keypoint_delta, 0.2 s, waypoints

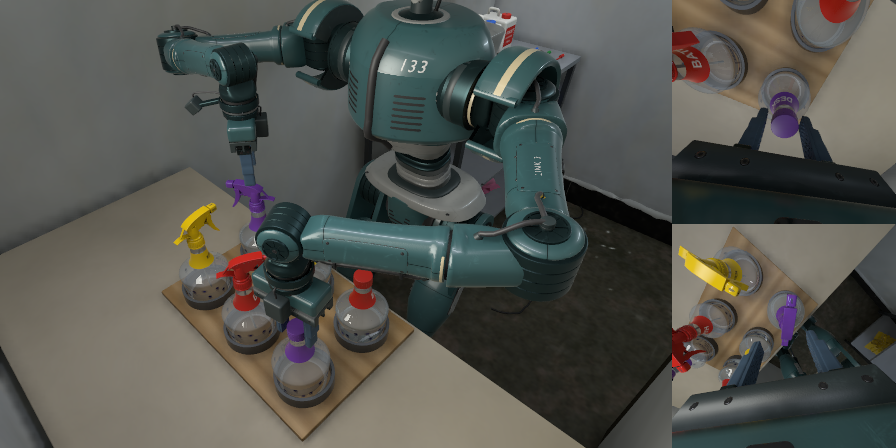R -175 496 741, -1 100 0, -13 0 99, 60. L -69 590 428, 0 100 0, 84 0 -54, 44. Base. Camera 748, -1 65 76, 100 1 0

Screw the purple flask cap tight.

R500500500 L500500500510500531490500468 B500500500
